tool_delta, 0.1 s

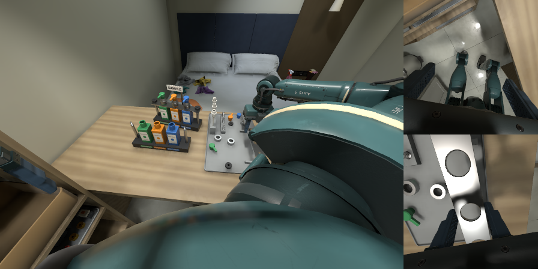R 231 422 455, -1 100 1, 100 1 -1, 43. L -295 214 55, 0 100 0, 71 0 71, 110. Base. Head -45 45. Camera 545, 0 71 71, 100 0 0

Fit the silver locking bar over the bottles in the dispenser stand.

R505465460500500484489 L500500500 B500500500 E501500
